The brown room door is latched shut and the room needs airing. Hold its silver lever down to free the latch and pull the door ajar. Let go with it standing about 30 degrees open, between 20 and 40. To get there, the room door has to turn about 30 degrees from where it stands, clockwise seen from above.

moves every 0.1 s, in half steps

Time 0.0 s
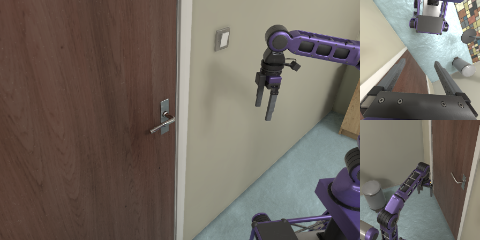C533 R572630456499600500514500401080e656588446

hold
R489504501503498503500
R472510503509494506500
R449520506516488510500
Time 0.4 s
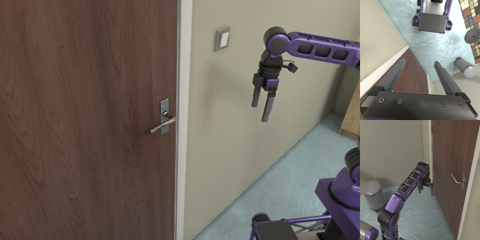C533 R567632456496600505517506402080e655588446

R430526509521482516500
R419530510524480519500
R417530510526480519500
R417530510526480519500
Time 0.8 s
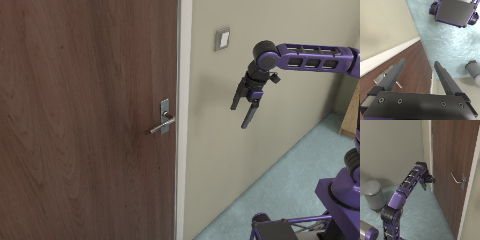C533 R550638458481596522529526408080e649589446

R417528512526480519500
R417528512526480519500
R416528514526480519500
R418528514526480519500
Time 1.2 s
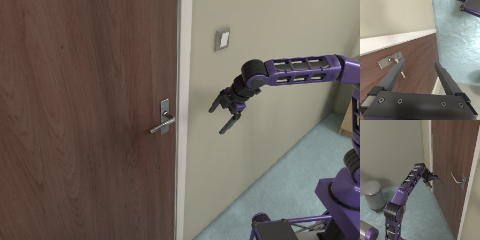C533 R531644461465586536537548421080e642591445

R417528516526480519500
R417528516526480519500
R417528518526480521500
R419526519526478521500
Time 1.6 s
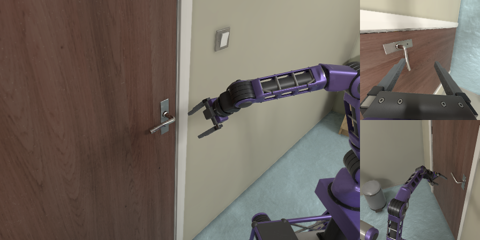C533 R513650465447572545540568438080e634594445

R420526521526480519500
R420526523526480519500
R420526523526480519500
R423526526526480519500
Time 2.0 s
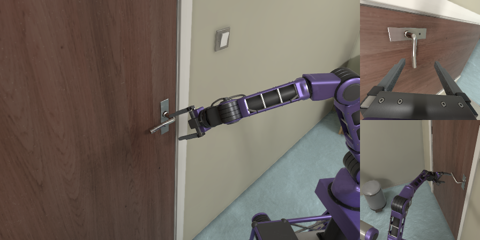C533 R495656469431554548538583459080e625599443

R423526528526480519500
R431524528522482518500e454530495
R444522525517486515500
R457516522510492509500
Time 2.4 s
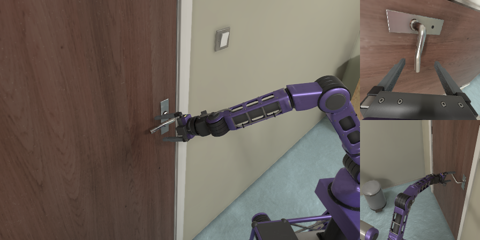C533 R481661475420539546532592477080e615605442

R469512515
R482508512
hold
R500500502
hold
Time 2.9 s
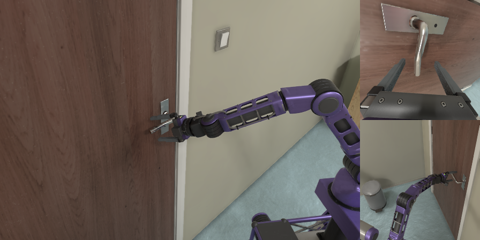C533 R478663476420538546531592478080e611608442

R500500500500500500460
R496498501500500500460
R489496503500500500460
R487496503500500500460
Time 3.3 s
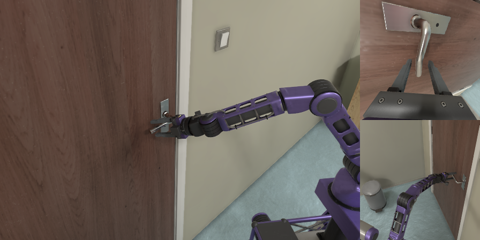C533 R476662477420538546531592478037e610609443

R491500502500500500460
R496502501500500500470
R498502501
R498508501503500497500
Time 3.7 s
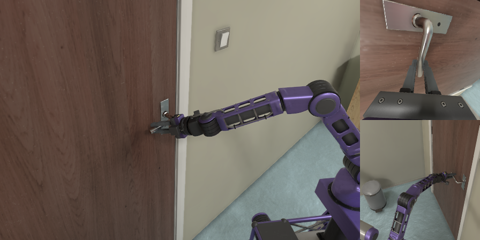C533 R476662477420538546532592478017e609610443

R500514502508500492500
R501528504517500484500
R503538505522500477500
R506542508525500475500
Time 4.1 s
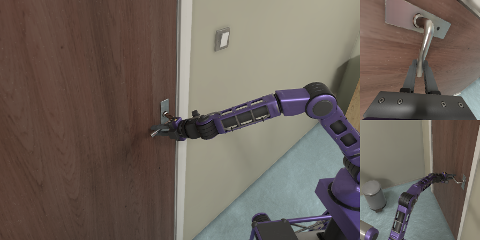C533 R476666477425542552544589492017e607611443

R508546510525500475500
R511546515523500475500
R512546518523502475500
R515548520523502475500
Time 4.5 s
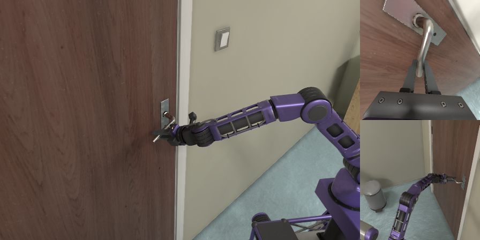C533 R478672479433544560560580509017e604615442

R519546523523502475500
R519542523518502478500
R517534521515502483500
R519528513507504489500
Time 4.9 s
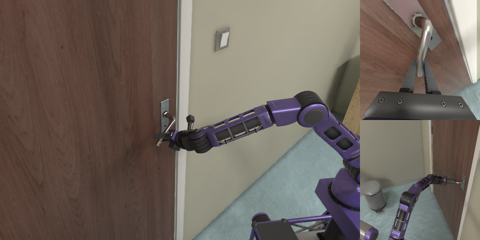C533 R480676481439543566570568520018e601618441

R525524500501506494500
R536524487501510496500
R546524474499512498500
R555524460499516498500
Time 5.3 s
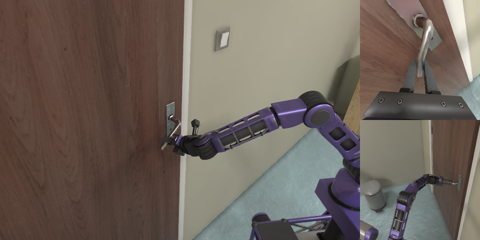C533 R487676474442543570572568517017e603616437

R563524448499518498500
R565522438496518499500
R560518433493518504500
R551512428487520511500
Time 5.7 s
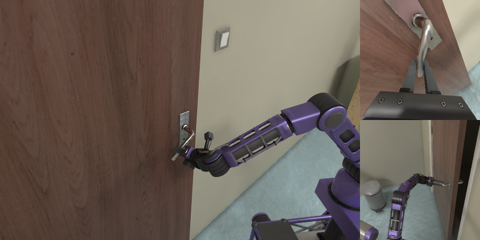C533 R498677458450543575571570507018e608613429

R544502423483520516500
R538494417482518520500
R535492412484516523500e513496472
R531488411486516523500
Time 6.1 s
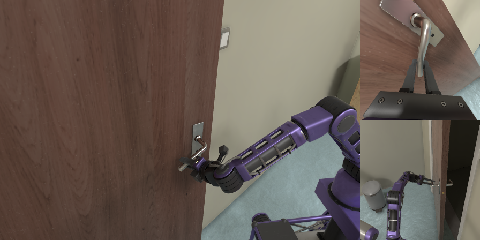C533 R506673439453544576559580491018e611612422

R529486410486516523500
R527486410488516524500
R525484409490516524500
R523484409490516524500
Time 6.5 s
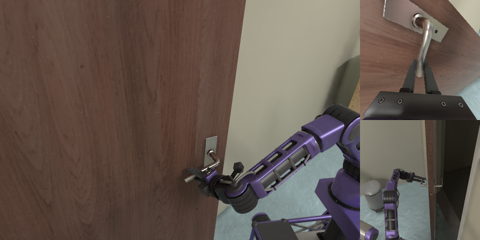C533 R512668420454543578543587477017e613613413

R519484408491516527500
R515482415491514527500
R512482427492512525500
R506484446494508523500
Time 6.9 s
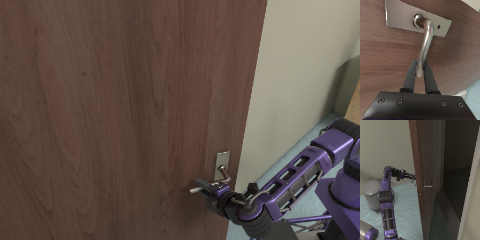C533 R516663403455540580523592467017e613619404

R504486462496506517500
R500492477498502510500
R496498491499500504500
hold
hold
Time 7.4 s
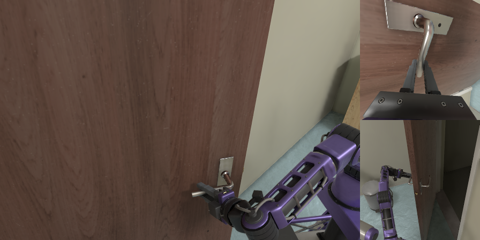C533 R517662398454538580517592466017e614621400

R496498499499500504540
R497496495499500504540
R502494490500500502540
R510492484500498500540
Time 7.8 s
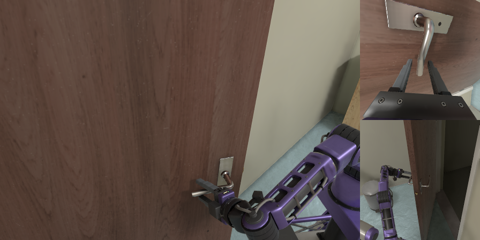C533 R517661397454538580516592465049e614621400

R519484468500498500531
R527476449
R537470435
R540468432
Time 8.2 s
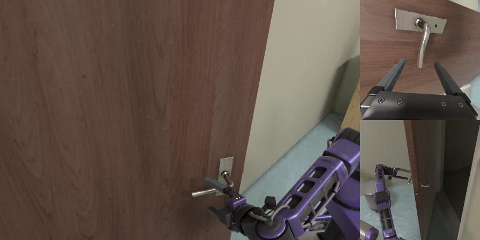C533 R523656387453538580516592465080e616622396

R537472437
R528476447
R520482464
R511490480
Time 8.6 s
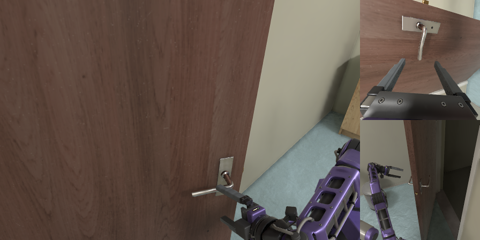C533 R529651376453538580517592465080e618626390

R506496493
hold
hold
R500500500
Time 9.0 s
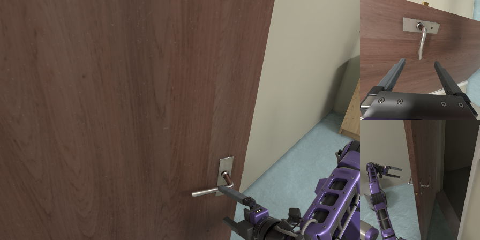C533 R530651375453538580517592465080e619626389

hold
hold
hold
hold
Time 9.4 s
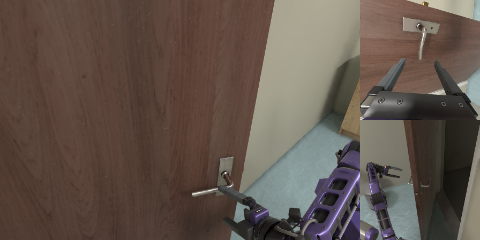C533 R530650375453538580516592465080e619626389

hold
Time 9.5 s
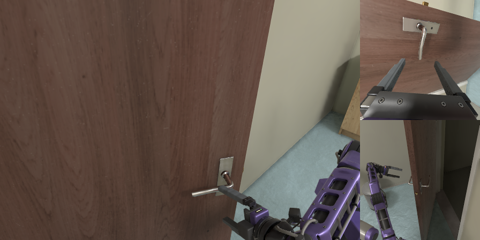C533 R530650375453538580516592465080e619626389

hold
hold
hold
hold
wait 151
done
